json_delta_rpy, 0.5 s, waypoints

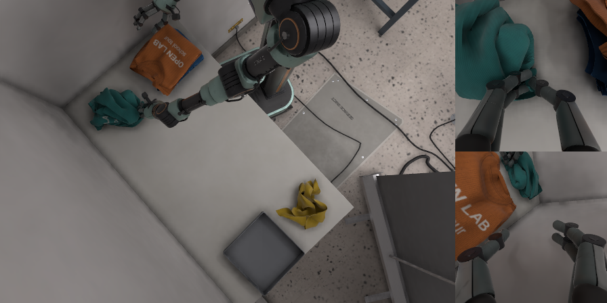R 409 -168 194, 85 19 -49, 50 1 87, 70, tips 0 -45 145, 12 43 146, -12 43 146. L 552 46 21, 37 -53 -76, -92 -31 -23, 0, tips 0 4 145, 12 -7 148, -12 -8 145. Base. Camera 378 482 1322, -5 -9 -99, -91 41 0

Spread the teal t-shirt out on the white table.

{"right": {"position": {"x": 0.3, "y": -0.1, "z": -0.3}, "rotation": {"roll": -0.1, "pitch": 0.1, "yaw": 0.0}, "thumb": {"thumb_x": 0.0, "thumb_y": -0.5, "thumb_z": 0.0}, "index": {"index_x": 0.0, "index_y": -0.1, "index_z": 0.0}, "middle": {"middle_x": 0.0, "middle_y": -0.1, "middle_z": 0.0}}, "left": {"position": {"x": 0.0, "y": 0.5, "z": -1.5}, "rotation": {"roll": 0.0, "pitch": 0.4, "yaw": -0.1}, "thumb": {"thumb_x": 0.0, "thumb_y": -27.6, "thumb_z": -19.0}, "index": {"index_x": 0.0, "index_y": 26.4, "index_z": -14.5}, "middle": {"middle_x": 0.0, "middle_y": 20.0, "middle_z": -9.7}}, "base": {"forward": 0.1, "left": 0.1, "turn_left": 0.0}}
